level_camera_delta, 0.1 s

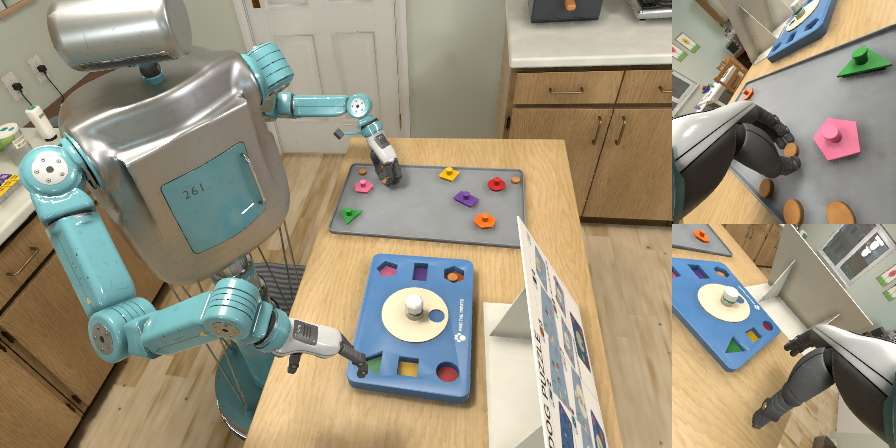R -118 721 416, 0 100 0, 100 0 -5, 96, tips 15 -12 123, 21 106 124, 4 106 125. L 27 864 1087, 1 100 -1, -60 2 80, 22, tips 15 -27 124, 24 -64 126, 6 -65 125. Base. Camera 883, -10 68 72, 99 14 0

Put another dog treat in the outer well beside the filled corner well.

R500500500t500500500 L499504499500500500481t500496500i500506500m500505500 B500500500
